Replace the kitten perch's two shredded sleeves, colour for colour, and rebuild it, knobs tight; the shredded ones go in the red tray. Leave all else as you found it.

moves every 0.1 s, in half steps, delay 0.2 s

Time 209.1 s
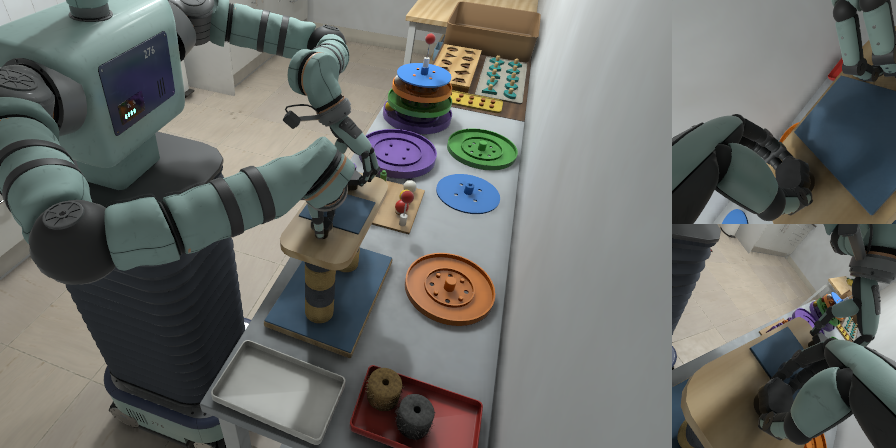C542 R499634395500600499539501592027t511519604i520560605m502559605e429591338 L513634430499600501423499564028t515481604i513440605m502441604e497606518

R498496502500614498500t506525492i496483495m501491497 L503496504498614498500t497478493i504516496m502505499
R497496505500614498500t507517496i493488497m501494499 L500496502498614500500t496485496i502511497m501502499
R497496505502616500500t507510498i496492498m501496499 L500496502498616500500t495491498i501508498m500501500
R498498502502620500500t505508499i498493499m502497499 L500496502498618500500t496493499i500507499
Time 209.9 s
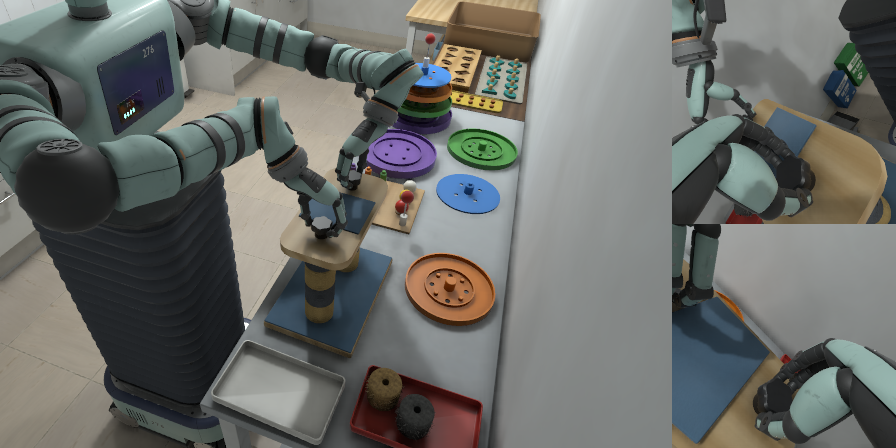C542 R499634395500600501583501444031t513517604i518562606m503560605e439573347 L513634431500600500578500563031t513482604i518439605m504439605e497606503

R498494502496544501500t499499500i500501500m499501500 L498494500500546500500t500501500i500498500m500498500
R496496503498484500500t500499500i500502500m500502500 L496496503500486498500t499502500i500499500m500498500
R496496503500428500500t500498500i500503500m500503500 L496496503502428498500t500503500i500498500m500497500e504542562
R496496503500396500500t500493500i500507500m500507500 L496496503502394500500t500506500i500495500m500495500
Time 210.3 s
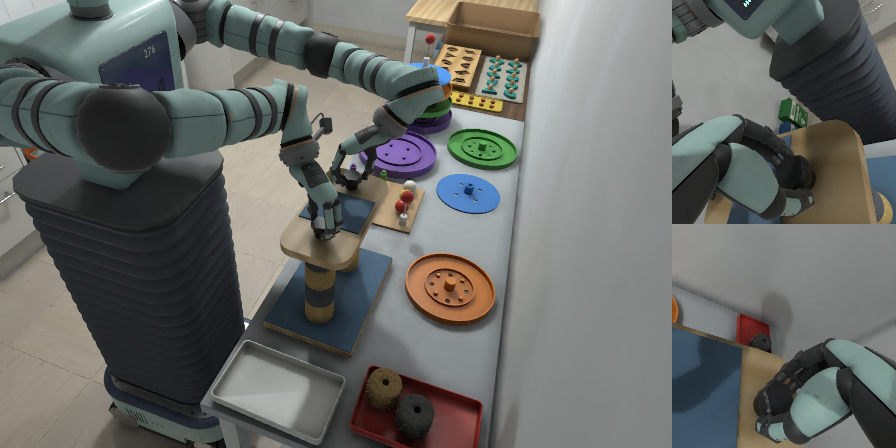C542 R499634396500600500560500420034t512516605i519563606m502561605e445568355 L514634431500600500594500533035t514484604i518436605m504437605e496601495

R496498501500384500500t501494500m501506500 L498496500500382500500t499505500
R498496498500380498500t501496500i499502500m501504500 L498496500498382500500i499498500m500498500
R498496498502380498500t501499500m501501500 L498496500498382500500t499501500
R498498498502382500500 L498498500498382500500e493506555
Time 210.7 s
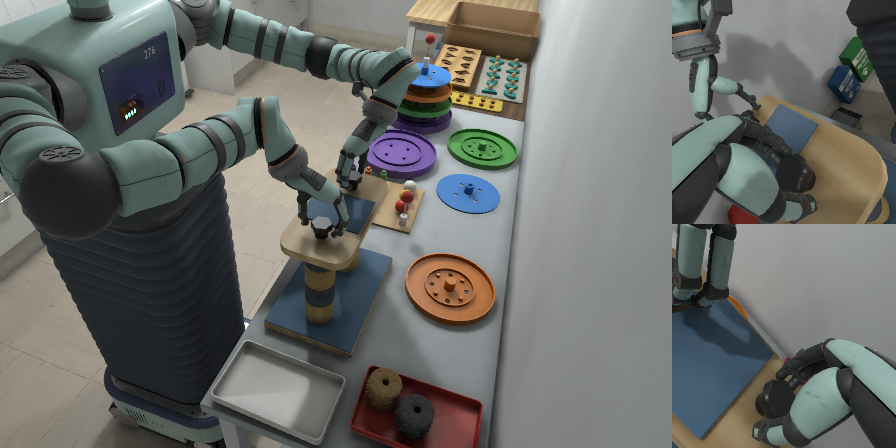C542 R499634396499600500598501479045t512511605i519569606m502568606e435578342 L514634431501600502548498588044t513489604i518432605m504433605e497609509

R500498498502386500500t500501500 L496498503498386500500
R502496500502388498500 L498498502498388500500
R502496500502386498500 L500498500498386500500e507478481
R500496502502382500500 L500498500498384500500
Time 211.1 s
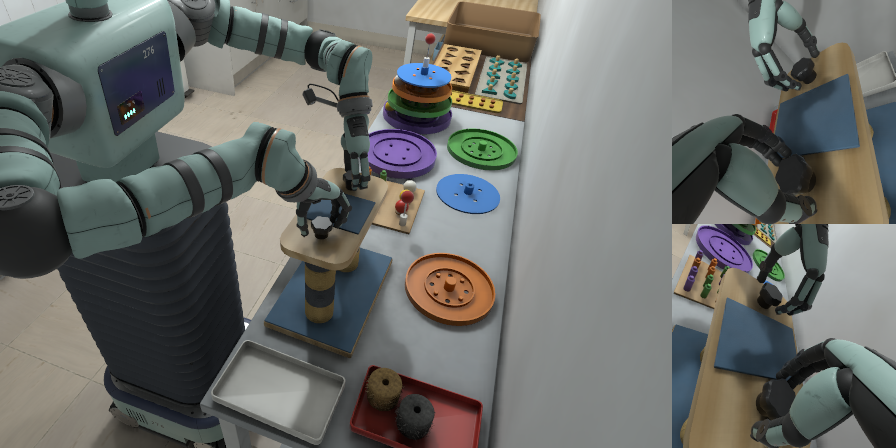C542 R499634395499600499571501570045t513511605i518568606m503568606e425586335 L513634431500600501453499588044t513489604i517432605m504433605e496608522

R500496502502382500500 L498496500500382500500
R498498502502382500500t500505500i500495500m500494500 L498496500500382500500t500495500i500505500m500505500
R496498503500380500500i500490500 L498496500502382500500
R499496504498404500500t500505500i500494500m500494500 L498496502502404500500t500495500i500505500
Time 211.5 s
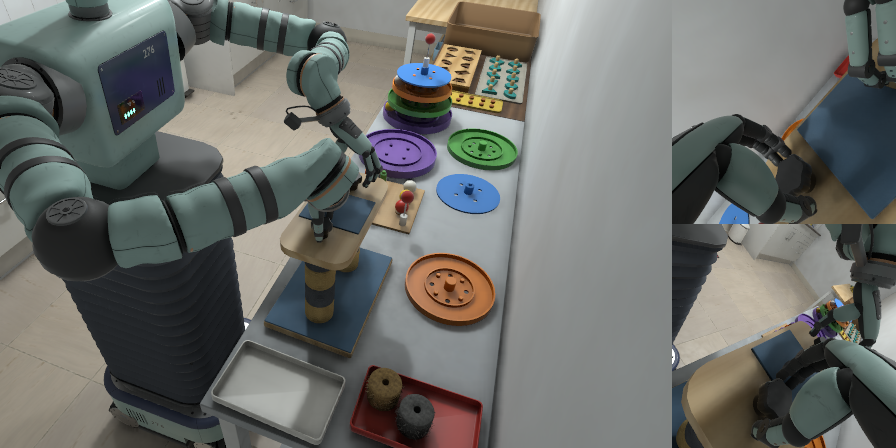C542 R499634395500600501490499600043t513512605i518567606m503567606e437593344 L513634431499600500402499520043t513488604i517433605m504434605e499599510

R499496504498452500500t500505500i500494500m500494500 L499492504502450498500t500496500i500505500m500504500
R496496503498486498500i500498500 Lt500501500i500505500m500504500
Rt500506499i500493498m500498499 Lt500497500i500502500m499500500
Rt502524493i499482494m501494497 Lt501482496i500510498m500504499
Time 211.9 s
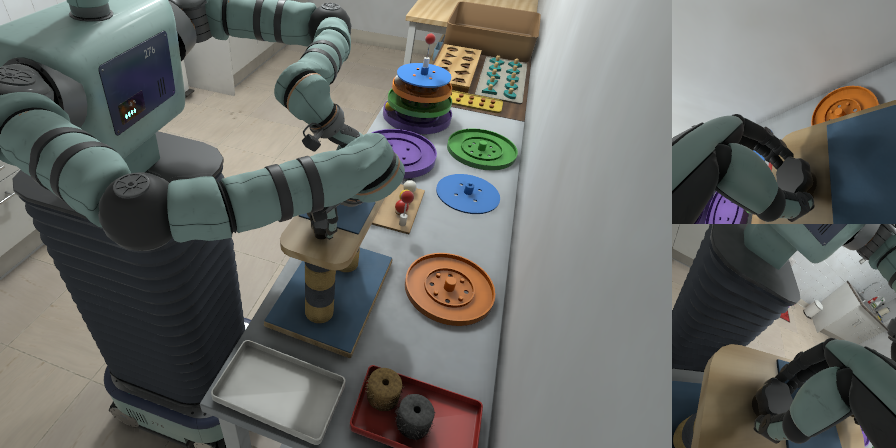C542 R499634396500600501448499586032t513516605i518561606m503560606e445592353 L514634431500600500403500476034t513485605i517439605m504439605e499588500

R498498500498522500500t504537485i499474490m501489495 L498498500500522500500t503465488i500521493m500509497
R498496500498570500500t504535486 L496498499500568502500t505456479i499528488m501514495
R498496500500606500500m500489496e434504432 L498498500500604502500
R496496501500616500500t504532488i500476492m500490497 L498498502498618500500t508458479i497530487m501515494
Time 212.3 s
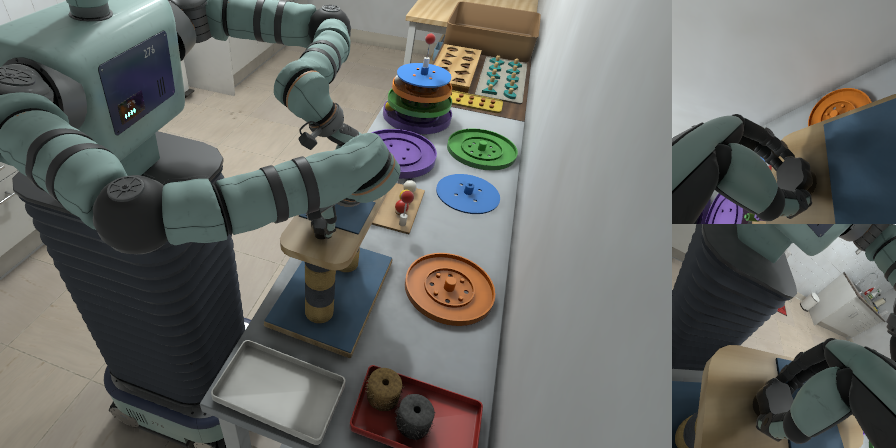C542 R499634395500600500470500595028t512518604i517560605m504559605e441593348 L513634431499600500400499499028t511482604i520441605m503441604e499594504

R496496501500618500500t504527491i500479494m500492498 L498498500498618498500t509462483i494525490m500514495
R498496500502618498500t503521494i500484496m501494499 L498496500498618498500t510469488i494521493m500511497
R496498501502616498500t503514496i500487497m500496499 L498496502498618498500t509475492i497517495m500508498
R496498501502614498500t502511498i500490498m500497500 L498498502498614500500t506483496i499512497m500505499e491526509
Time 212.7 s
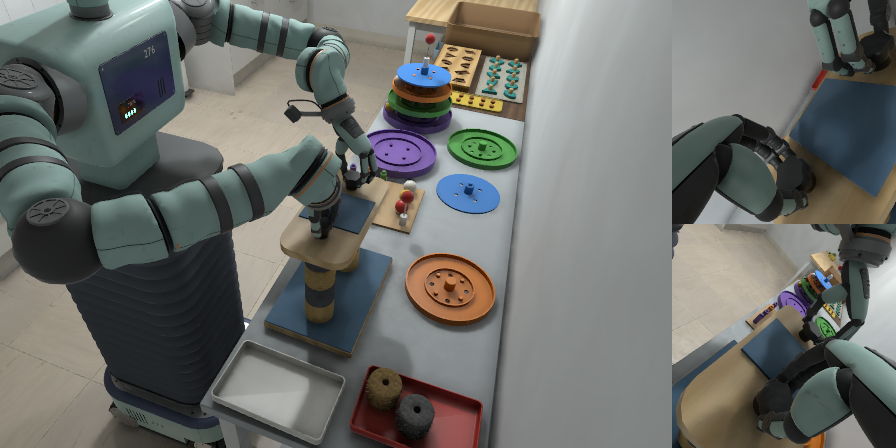C542 R499634395500600499555501583029t512518605i517560606m503559605e427589336 L513634431500600501436499577028t511481604i518440605m503442605e496608520

R496498503500614500500t502507499i500492499m500498500 L498498500500614500500t504490498i499508498m500502499
R496496503500616500500 L496498501500616500500t501494499i499507499
R496498503500618498500t503513498i500489498m500496499 L496498501498618500500t499495499i499507499m501501500
R496498503500618498500t504514497i499488497 L496496503498616498500t499491499i499511498m501502500
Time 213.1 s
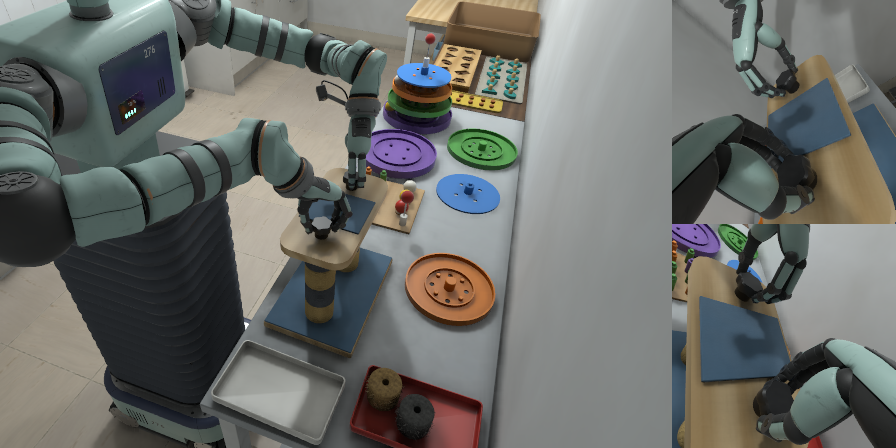C542 R499634395499600500599501512030t511517605i518560606m503559606e428579337 L514634431500600501518499598030t516482604i518438606m502441605e496611518

R496496503498618498500t502508498i499493498m500497499 L496496503500618498500t499493499i500507499
R497498505498618500500t500501500i500499500m500499500 L496496503500618500500t500499500i501501500m500501500
R499496504498600500500t499499500i500501500m500501500 L496496503500598500500t501501500i501499500m499500500
R499494504496554501500t500498500i500502500m500502500 L499496504500552498500t501501500i500498500m499499500
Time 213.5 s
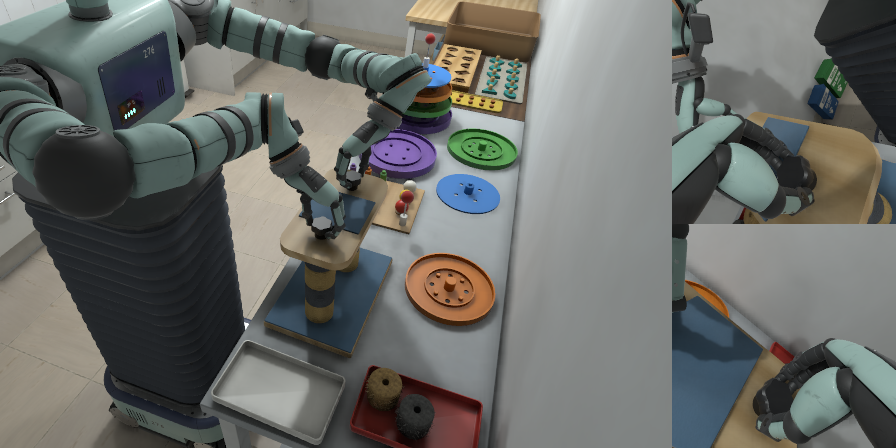C542 R499635395500600501572501431031t512517604i518561606m503559605e442571351 L513634430499600500588501548031t515483605i517438606m503441605e497603498

R496496503496498501500t501498500i500502500m500503500 L497496505500496498500t501502500i500498500m500498500
R496498503498440500500t501497500i500503500m500503500 L496498503502438498500t500503500i500498500m500497500
R496496503500400500500t501494500i500507500m500507500e443552421 L498498502502398500500t499506500i500495500m501493500e504550584
R496496501500384500500t501496500i500506499m501505500 L498496502500382500500t498505500i500496500
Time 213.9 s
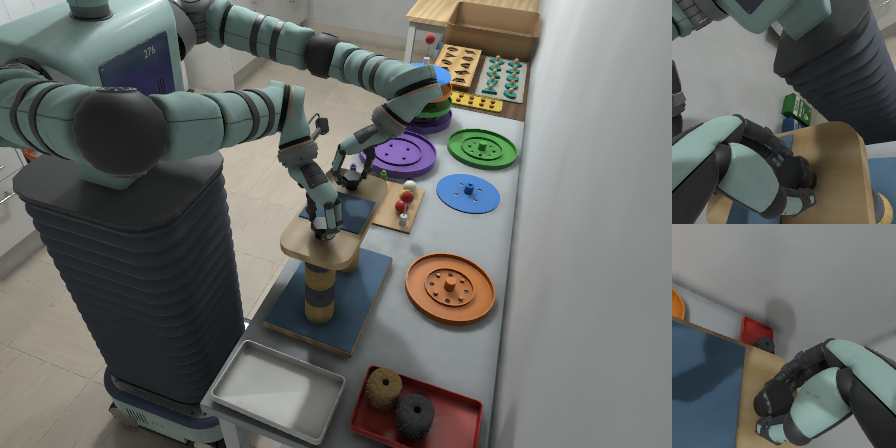C542 R499635396499600500570500429036t511514605i518564606m503563606e443570352 L513634431500600500589499546035t516485605i518436606m502438605e497603498

R498496498500380500500i500503499 L498496502498380500500t498503500
R498496498502382500500t501500500 L498498500498382500500t498501500
R498498498502382498500 L498498500498382500500e492508560
R500498498502384498500 L498496502498386500500i500501500
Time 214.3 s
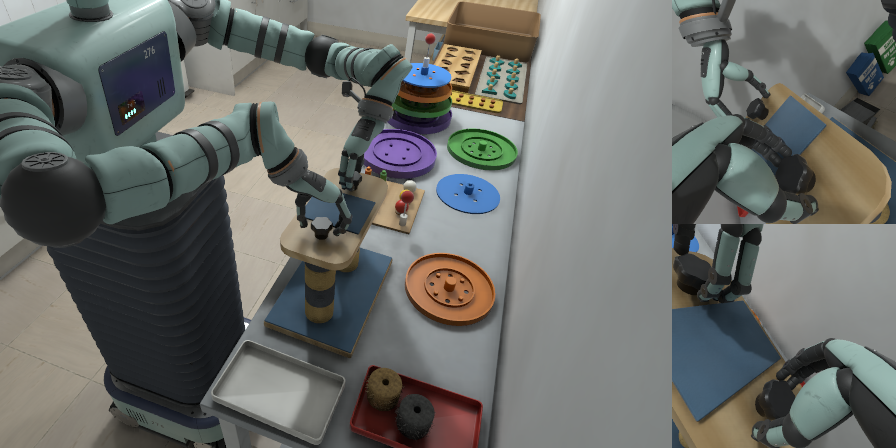C542 R499634396498600499600502509045t512511605i518568605m504568606e428580337 L513634431500600502520498598044t514489605i518432606m503433605e496610518

R502496498502386498500 L498496502498388500500
R502496500502386500500i500499500 L498498500498386500500e508480485
R502496502502384500500 L498498500500384500500
R500496502502382500500 L498496500500382500500
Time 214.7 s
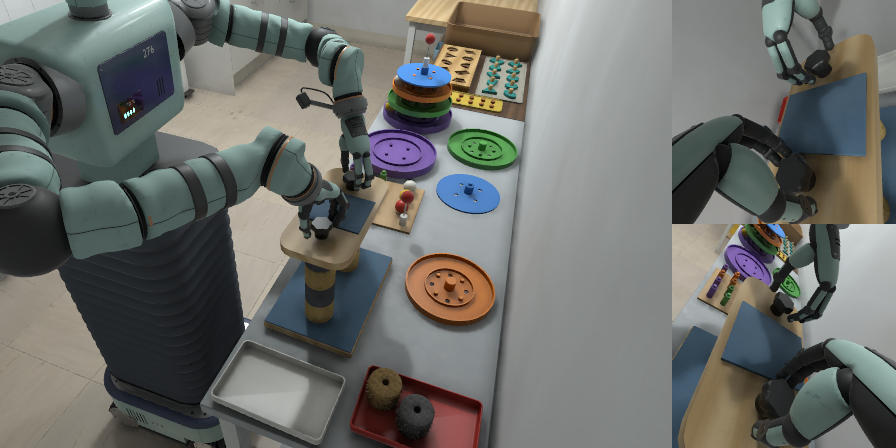C542 R499635395500600499566501575044t513511605i518568605m504568606e425584335 L513634431500600501448499585044t513489605i518432606m503432605e496608523

R498496502502380500500t500504500i500496500m500495499 L498496500500380500500t500496500i500505500m500504500
R497496505500380500500t500505500i500495500m500494499 L498496500502382500500t500495500m500505500
R497496505500396500500t500505500 L498494502502396498500t500495500i500506500m500505500
R498496502498442500500t500504500i500496500m500495500 L498492502502440498500t500495500i500506500m500505500
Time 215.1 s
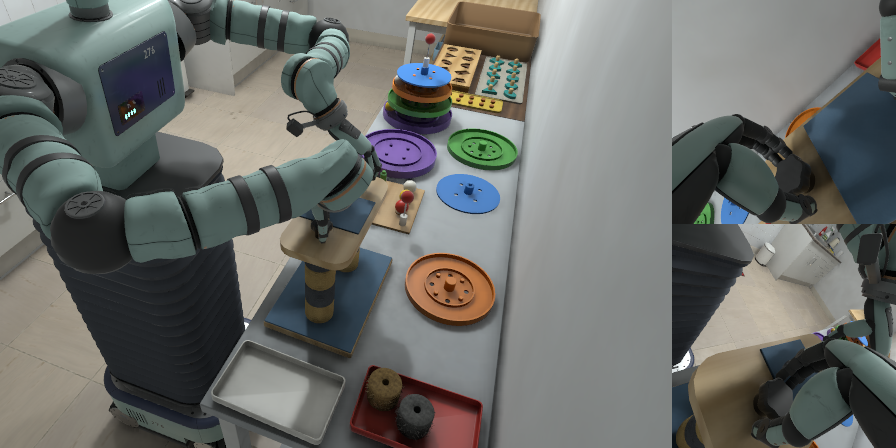C542 R499634395500600501483499598041t513512605i518566605m504565605e437592344 L513635431499600500401499513041t513488605i518435606m503434606e499599511

Rt500504500i500496500m500496500 L498494502t500499500m500505500
R496496503498498500500t500501500i500499500m500498500 Lt501488498i500509498m500504499
R496496503498514500500t501520495i499488497m500495498 L496498503500514500500t502473492i499518494m501507497
R496498501498560500500t504536486i499478493m500489496 L496498501500560500500t504462484i499525489m501511495
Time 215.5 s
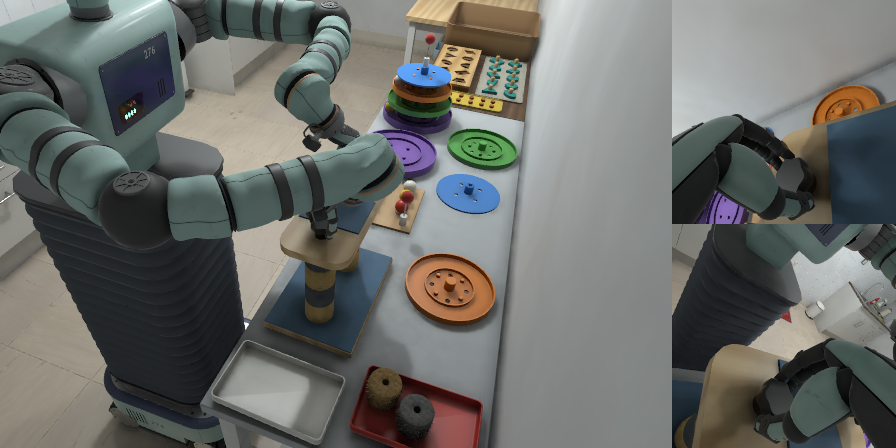C542 R499634395500600501448499586033t513516605i518562605m504561605e446592353 L514634431500600500403500476033t513485605i518440606m503440606e499587499

R496498501498600498500t506544477i499472489m500486494 L496498501500600502500i499524490
R498496502500614498500t506542478e428492433 L496496503498614500500t504462483i499527489m501513495
R498496502500618498500t506543478i500471488m501484494 L499496504498618498500t503464485i499527490m501513496
R498496502500618500500t504541479i502471489m501485495 L498496502498620498500t503468488i497524492m500511497e484552561
